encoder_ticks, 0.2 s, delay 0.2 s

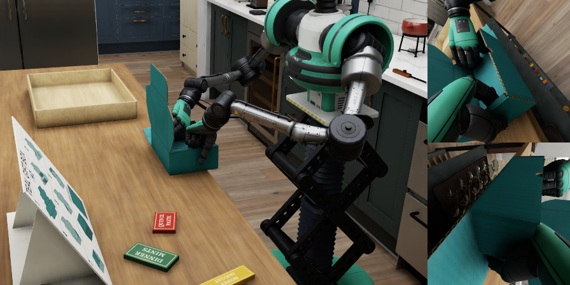R joints 18 41 -33 112 48 -41 -70, 514 -113 874, 75 -3 -66, 2 100 -3, 0, tips 17 39 124, 23 53 126, 3 52 125, -13 52 121, -29 50 110. L joints 41 44 -46 107 72 -67 -49, 463 102 891, 22 5 -97, -5 100 4, 4, tips 14 -37 124, 23 -56 124, 6 -56 124, -10 -44 55, -22 -42 51. Torso joints 293. Base. Camera 930 1478 1552, -32 -87 -39, -94 34 2
2250,2520,1674,3324,2589,1581,1257,0,17,39,124,23,53,126,3,52,125,-13,52,121,-29,50,110,2511,2550,1529,3263,2867,1282,1492,4,14,-37,124,23,-56,124,6,-56,124,-10,-44,55,-22,-42,51,293,0,0,2048

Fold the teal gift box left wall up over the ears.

2249,2521,1676,3322,2594,1585,1256,5,17,37,125,22,57,126,3,57,125,-13,56,121,-29,53,110,2506,2551,1532,3259,2874,1285,1490,0,15,-47,121,22,-54,123,6,-54,123,-10,-43,56,-22,-42,50,293,0,0,2048
